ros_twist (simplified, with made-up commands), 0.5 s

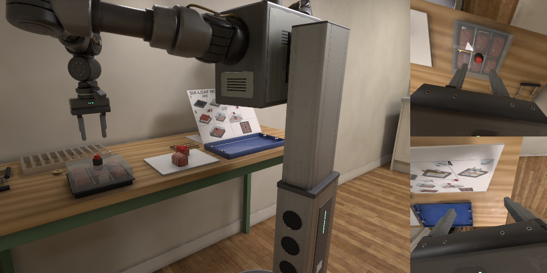R 428 -467 1162, 0 0 -100, 0 -100 0, 110. L 405 460 1046, 0 0 -100, 21 98 0, 50. Base. Camera -404 757 1237, 69 -68 -25, -71 -71 -2

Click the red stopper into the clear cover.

finished: true
